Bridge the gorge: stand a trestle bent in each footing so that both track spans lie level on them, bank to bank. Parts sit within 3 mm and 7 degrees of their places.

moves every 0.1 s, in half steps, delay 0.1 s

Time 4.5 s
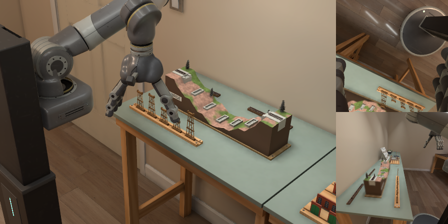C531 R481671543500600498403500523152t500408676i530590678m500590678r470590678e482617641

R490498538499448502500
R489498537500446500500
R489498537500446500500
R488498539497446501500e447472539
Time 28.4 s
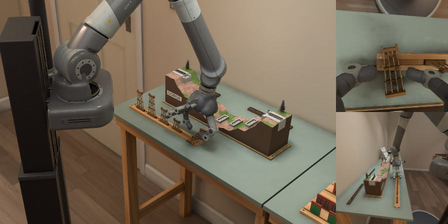C531 R525747625481598499431488572043t500466658i530624657m500532660r470625657e487594633

R496532498e527512476
R496532498503498499500e528512474
R497522501503498499500e519508478
R497510501503498499500e509504487
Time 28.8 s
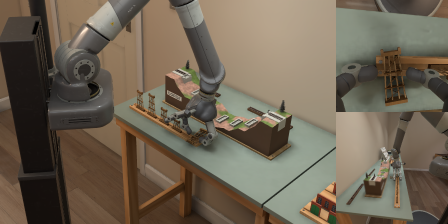C531 R524753625481598500430486570043t500466658i530624657m500532660r470625657e491596629

Re503500495
hold
Rt500499500
Rt500505500m500496500
Rt500506500m500495500
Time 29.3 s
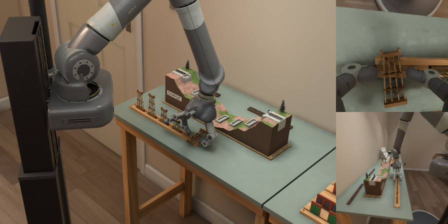C531 R524753625482598501430486570042t500466658i530624657m500532660r470625657e492597627

Rm500495500
Rt500504500m500495500
Rt500503500m500495500
Rm500495500
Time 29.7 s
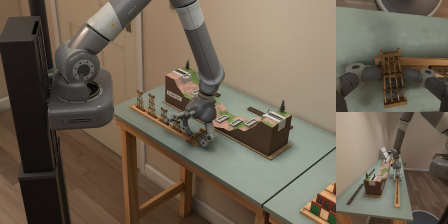C531 R524753625482598501430486570030t500472658i530624657m500525660r470625657e493597627

Rt500497500m500495500
Rm500495500
Rm500495500
Rm500495500
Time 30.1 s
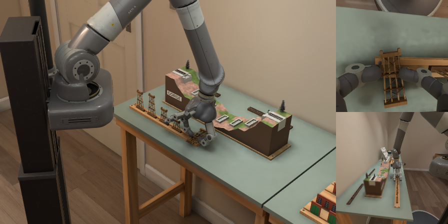C531 R524753625482598501430486570026t500471658i530624657m500520660r470625657e493597627

Rm500495500
Rm500495500
Rm500495500
Rm500495500
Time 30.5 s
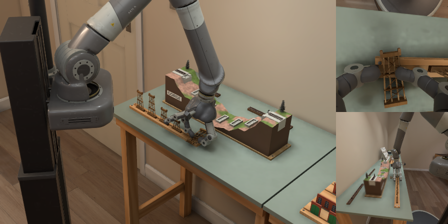C531 R524753625482598501430486570022t500470658i530624657m500514660r470625657e493597627

Rm500495500
Rm500495500
Rt500505500m500498499
Rt500508499i500495504m500496497r500495504
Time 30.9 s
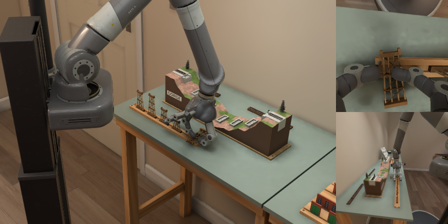C531 R524753625482598501430486570016t500470658i530624657m500509660r470625657e492597627

Rt500509499i500493506m500495497r500493506
Ri500493506r500493506
Rt500505499i500492506m500496499r500492506
Rt500506501i500506495m500502503r500506495
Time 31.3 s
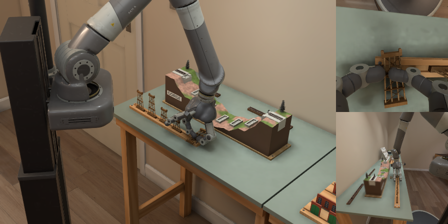C531 R524753625482598501430486570003t500478657i530618662m500504657r470618662e493597627

Rt500506501m500503503
Rt500506501
Rt500506500
Rt500506500
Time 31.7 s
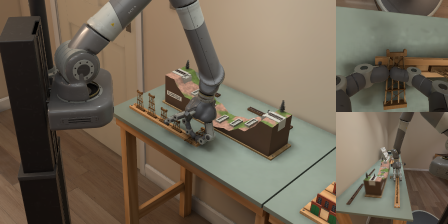C531 R524753625482598501430486570000t500484658i530624657m500506660r470624657e493597627

Rt500506500
Rt500505500
Rt500501498i500499501m500496498r500499501
Rt500502497i500493506m500493496r500495504
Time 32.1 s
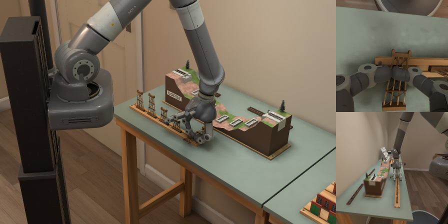C531 R524753625482598501430486570000t500488659i530624657m500508661r470625657e493597627

Rt500502498m500494497r500492506
Ri500492506r500492506
Rt500503498i500492506m500495497r500492506
Ri500492506m500494497r500492506
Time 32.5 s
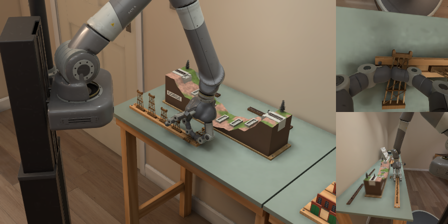C531 R524753625482598501430486570000t500487658i530617664m500507660r470617663e493597627

Ri500492505r500492505
Ri500492505r500492505
R500496500i500493504m500495497r500493504
R500480500t500496500i500501499m500503499r500501500
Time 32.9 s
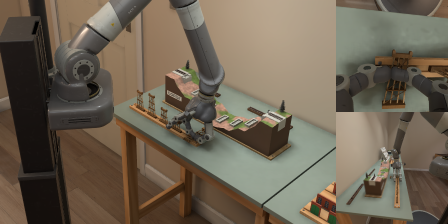C531 R524753625482598501430486570000t500488658i530607670m500506660r470607670e493597627

R500462500t500485501i500512492m500518501r500511492
R504452509500502500500t500478502i500516489m500527501r500518487
R512452520499508497500t500478502i500514489m500525501
R519468531494522490500t500485501i500509492r500509493
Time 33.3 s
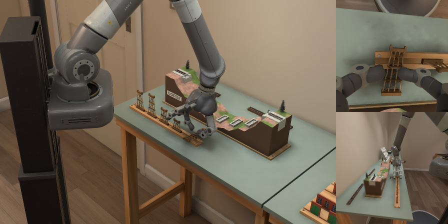C531 R525743627483599502432487572035t500470659i530620661m500529661r470621660e486590627

R522486535492532486500t500493500m500506499r500504497e469496544
R520510534494526490500t500497500
R516528525496512495500
R509534512t500500499
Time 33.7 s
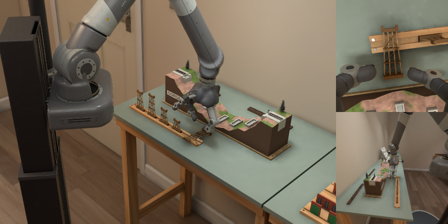C531 R530745634490599499445495583048t500463659i530624657m500535660r470625657e483592635

R503528504501500498500
R498514499
hold
hold
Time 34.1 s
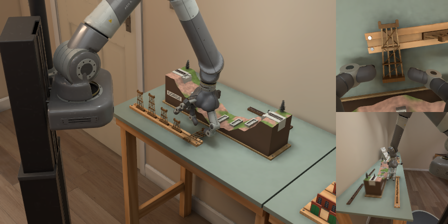C531 R530748635491600499445495583048t500463658i530624657m500535660r470625657e486595636

hold
R498518499
R496536498499500502500
R496534500498500504500
R499522502497500501500
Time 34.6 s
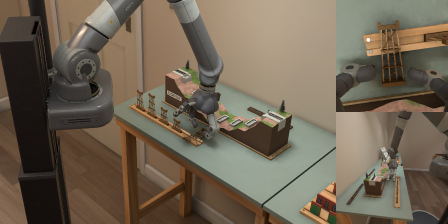C531 R529753634489599499445495583048t500463658i530624657m500535660r470625657e489599637

R500510500
R501502498500500500500
hold
R498500499
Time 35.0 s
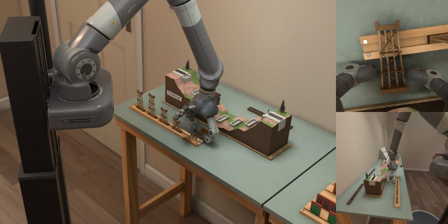C531 R530755634489599498445496584048t500463658i530624657m500535660r470625657e490600637

Rt500503500m500496500
Rt500504500m500495500
hold
Rt500503500m500495500
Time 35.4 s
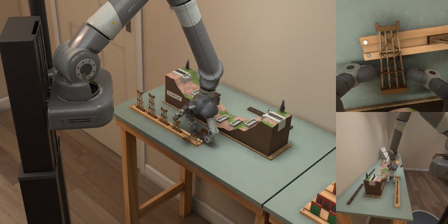C531 R529755634489599498445496584044t500465658i530624657m500532660r470625657e490600637

Rt500506500m500495500
hold
Rm500496500
Rt500503500m500496501
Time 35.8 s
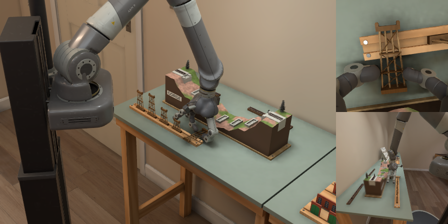C531 R529755634489599498445496583032t500471658i530624657m500526660r470625657e490600637

Rt500499500i500500501m500499500
Rt500501498i500498502m500496498r500497502
Ri500494505r500494505
Rt500503499i500493506m500495498r500492506
Ri500492506r500492506
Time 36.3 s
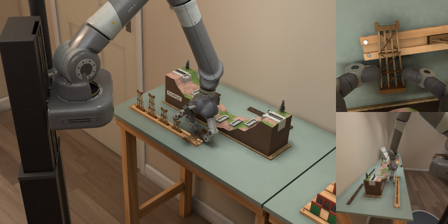C531 R529755634489599498445496583031t500471657i530621660m500525660r470621660e490600637

Ri500492506r500492506
Ri500492506r500492505
R500498500i500492505m500495498r500492505
R500490500i500492505r500492505
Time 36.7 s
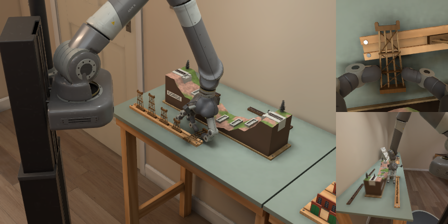C531 R529755634489599498445496583030t500471658i530613666m500525660r470612666e490600637

R500478500t500503499i500493504
R500460500
R500446500e465468497
R500448500
